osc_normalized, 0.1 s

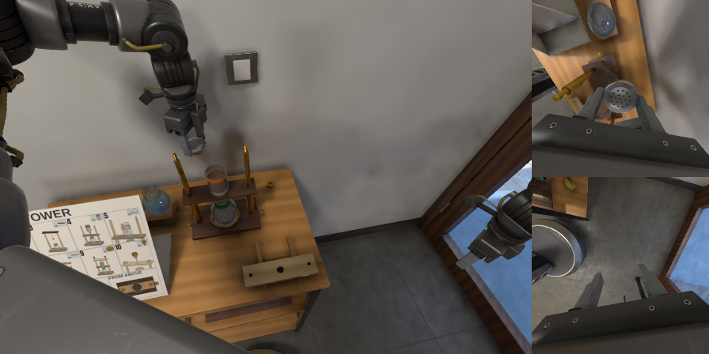R 562 -358 122, 0 0 -100, 84 -54 0, 62. L 528 387 290, 0 1 -100, 100 4 0, 57. Base. Head 21 49. Camera 124 28 745, 61 23 -76, 36 -93 0

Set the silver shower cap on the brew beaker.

[0.000, 0.000, 0.000, 0.000, 0.000, 0.000, -0.13, -0.066, -0.118, -0.016, 0.000, 0.000, 0.000, 0.14, 0.000, 0.000, 0.000, 0.000, 0.000]
